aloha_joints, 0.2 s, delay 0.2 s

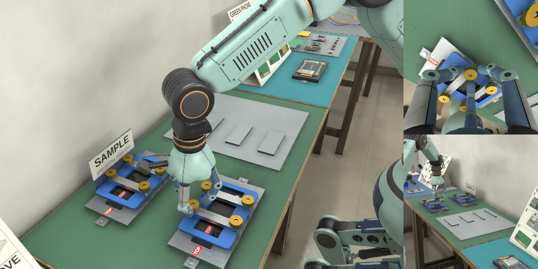R joints -44 32 84 -10 56 127, 395 387 54, 0 0 -100, 21 -98 0, 33, tips 0 -24 146, 21 12 146, -21 13 147. Torso joints 146. Base. Camera 137 805 554, 40 -73 -56, -88 -47 -2
[-0.765, 0.567, 1.459, -0.173, 0.977, 2.216, 0.23, 0.000, -0.024, 0.146, 0.021, 0.012, 0.146, -0.021, 0.013, 0.147, 0.146, 0.000, 0.000, 0.000]

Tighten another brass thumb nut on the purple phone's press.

[-0.753, 0.525, 1.477, -0.164, 1.001, 1.389, 0.24, 0.000, -0.024, 0.146, 0.022, 0.012, 0.146, -0.021, 0.012, 0.147, 0.146, 0.000, 0.000, 0.000]
